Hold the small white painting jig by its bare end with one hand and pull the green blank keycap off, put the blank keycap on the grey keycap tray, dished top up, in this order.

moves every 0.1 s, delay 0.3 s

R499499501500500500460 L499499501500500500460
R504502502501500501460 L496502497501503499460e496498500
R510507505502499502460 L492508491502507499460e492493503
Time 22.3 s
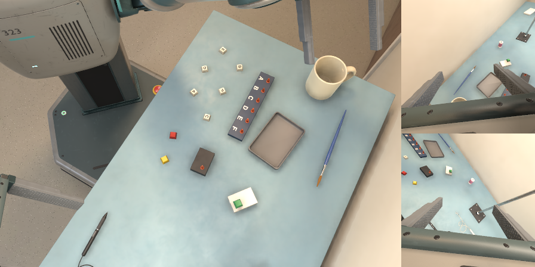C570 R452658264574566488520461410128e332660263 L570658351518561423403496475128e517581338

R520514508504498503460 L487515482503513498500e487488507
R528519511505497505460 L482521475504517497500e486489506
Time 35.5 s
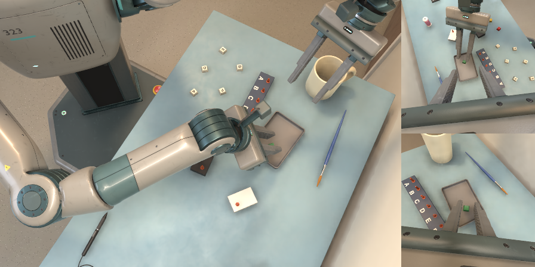C570 R543709324557580520533500405030e426675285 L556680343462585462429500571056e514576343

R487482497
R493491499
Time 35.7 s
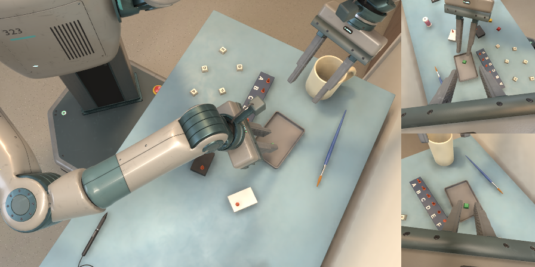C570 R539702323557580520533500405030e423672282 L556680343462585462429500571056e515576343

hold
hold
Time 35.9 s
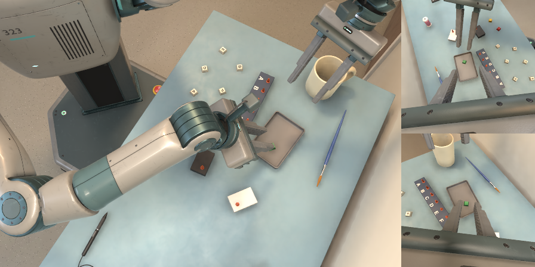C570 R536698322557580520533500405030e422670281 L556680343462585462429500571056e515576343

hold
hold
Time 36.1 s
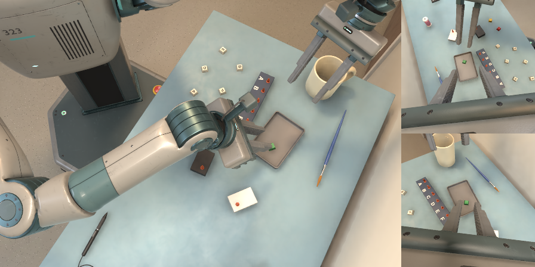C570 R536698322557580520533500406030e422670281 L556680343462585462429500571056e515576343

hold
hold
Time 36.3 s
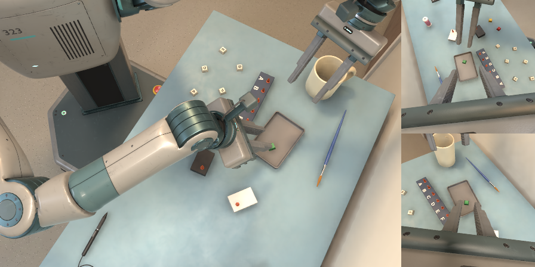C570 R536698322557580520533500406030e422670281 L556680343462585462429500571056e515576343

hold
hold
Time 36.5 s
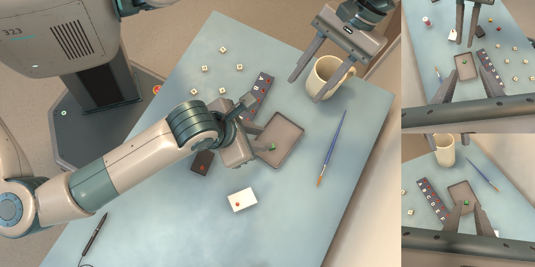C570 R536698322557580520533500406030e422670281 L556680343462585462429500571056e515576343

hold
hold
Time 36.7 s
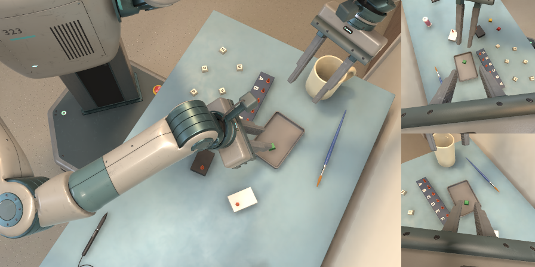C570 R536698322557580520533500406030e422670281 L556680343462585462429500571056e515576343

hold
hold
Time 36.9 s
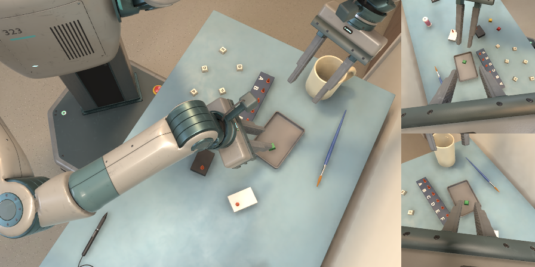C570 R536698322557580520533500406030e422670281 L556680343462585462429500571056e515576343

done
